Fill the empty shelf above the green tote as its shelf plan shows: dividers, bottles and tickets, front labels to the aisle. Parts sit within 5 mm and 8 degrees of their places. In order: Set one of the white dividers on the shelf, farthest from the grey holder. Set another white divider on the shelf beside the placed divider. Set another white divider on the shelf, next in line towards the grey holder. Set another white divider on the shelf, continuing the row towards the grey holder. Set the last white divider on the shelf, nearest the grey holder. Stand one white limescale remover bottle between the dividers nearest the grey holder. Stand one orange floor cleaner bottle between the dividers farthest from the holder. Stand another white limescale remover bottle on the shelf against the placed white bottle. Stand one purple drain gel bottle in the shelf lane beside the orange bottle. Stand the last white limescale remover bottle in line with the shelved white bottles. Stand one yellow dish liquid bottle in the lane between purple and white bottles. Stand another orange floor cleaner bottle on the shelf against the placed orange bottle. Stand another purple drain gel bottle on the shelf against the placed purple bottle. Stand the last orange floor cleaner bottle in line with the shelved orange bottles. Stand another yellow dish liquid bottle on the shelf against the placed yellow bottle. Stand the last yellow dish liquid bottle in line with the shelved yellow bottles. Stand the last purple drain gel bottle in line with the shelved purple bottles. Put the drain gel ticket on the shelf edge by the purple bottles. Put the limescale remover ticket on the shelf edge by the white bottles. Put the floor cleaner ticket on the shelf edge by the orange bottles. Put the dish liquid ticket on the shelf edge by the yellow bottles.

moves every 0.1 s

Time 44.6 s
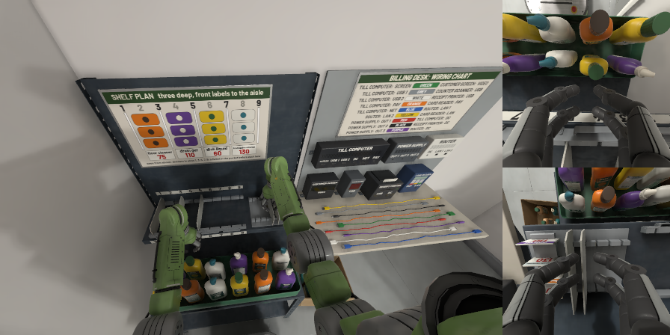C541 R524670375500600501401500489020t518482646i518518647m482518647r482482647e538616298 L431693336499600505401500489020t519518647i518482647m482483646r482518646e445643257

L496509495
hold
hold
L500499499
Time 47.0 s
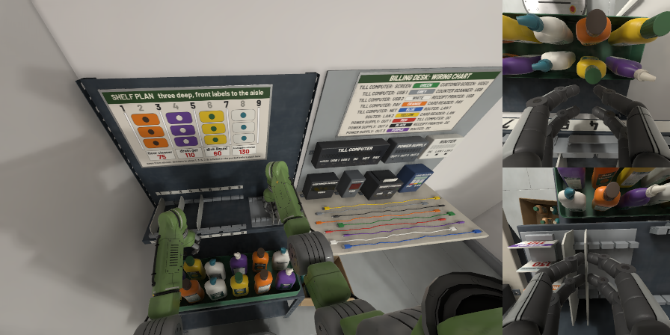C541 R525676375500600502401500489000t518493646i518507646m482507646r482493646e538618298 L429696335499600505401500489020t519518647i518482647m482483646r482518646e445643256

R497476498t500521487r500532480
R492474494i500469480m500469480
R479479490
R461486487e484490498 Le500501502
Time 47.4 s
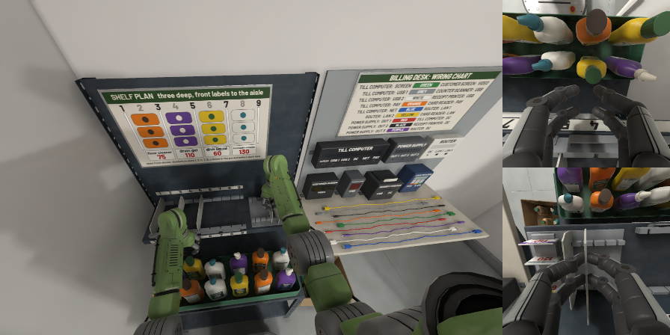C541 R521666373500600502401500490000t518494646i518506646m482506646r482494646e536615297 L429696334499600505401500489020t519518647i518482647m482483646r482518646e445643256

R446492487
R437496489
R433498491
R433500492
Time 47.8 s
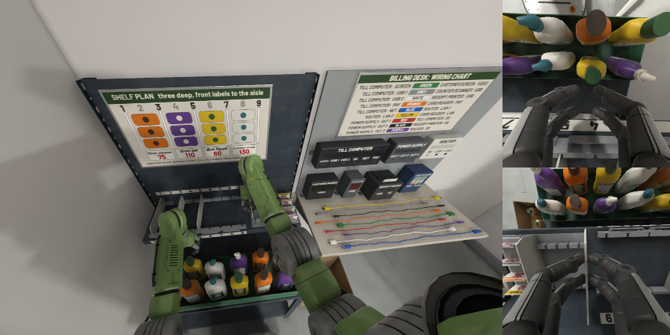C541 R496664369501600502401501490000t518494646i518506646m482506646r482494646e526612297 L429697335499600505401500489020t519518647i518482647m482483646r482518646e445644256

R434501492
R435502494500499501500
R443504497
R456508501
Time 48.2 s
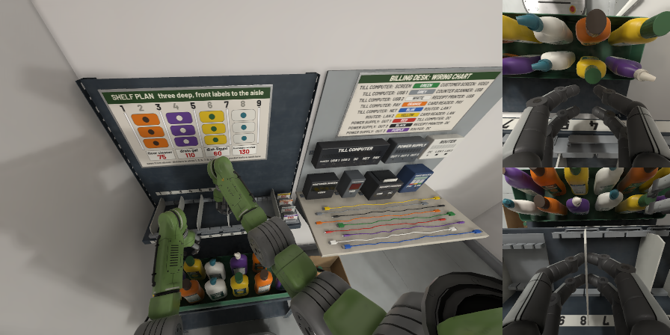C541 R469666367501600501401501489000t518494646i518506646m482506646r482494646e511608301 L429696334499600505401500489020t519518647i518482647m482483646r482518646e445644256

R472510503
R487509502
R498506501
hold
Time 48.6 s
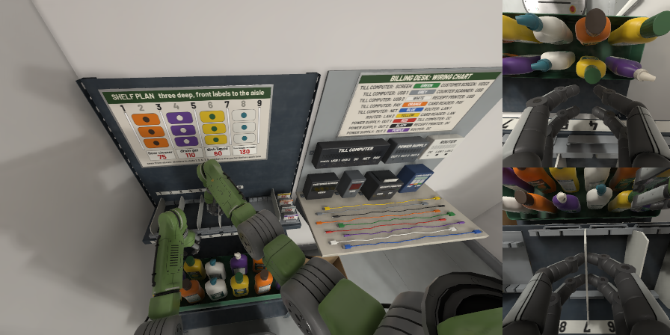C541 R462670368501600501401501489000t518494646i518506646m482506646r482494646e506605304 L430697334499600505401500489020t519518647i518482647m482483646r482518646e446644255

hold
hold
hold
R501500499
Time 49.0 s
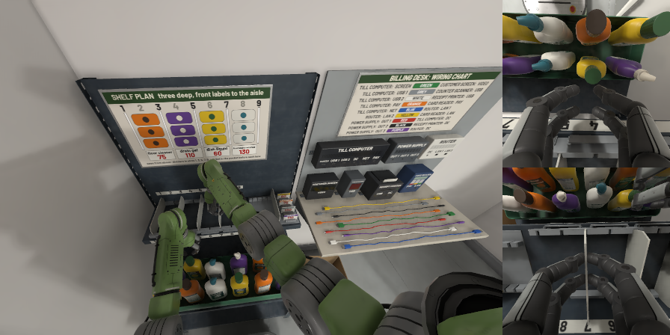C541 R461670368500600501401500489000t518494646i518506646m482506646r482494646e506605304 L429696334499600505401500489020t519518647i518482647m482483646r482518646e445644256

hold
hold
hold
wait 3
R502499498
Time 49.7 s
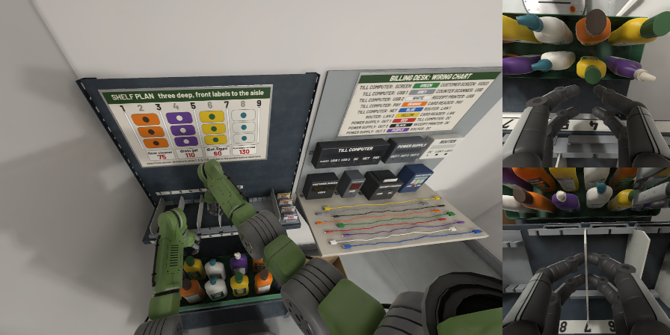C541 R461670368500600501401500489000t518494646i518506646m482506646r482494646e506606304 L429696334499600505401500489020t519518647i518482647m482483646r482518646e445644256

hold
hold
R502501501502501501500
R502504502503502501500
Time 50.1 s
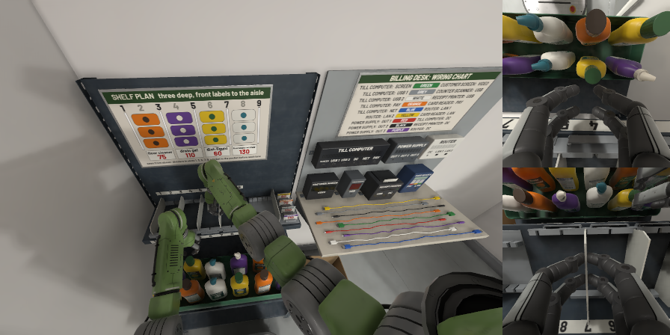C541 R462670368500600502401500489000t518494646i518506646m482506646r482494646e507606303 L429697334499600505401500489020t519518647i518482647m482483646r482518646e445644256

R502509501502501501500
R501511500
R501513499500500500500
R501512498m500468479r500530481
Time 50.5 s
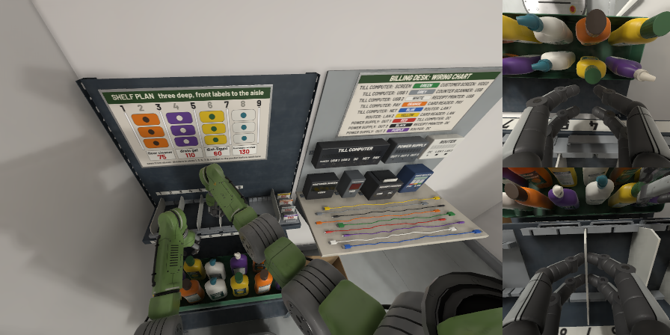C541 R462675369499600504400500490000t518494646i518506646m482507646r482494646e507608303 L429696334499600505401500489020t519518647i518482647m482483646r482518646e445644256

R501507498
hold
R502499499
hold
hold
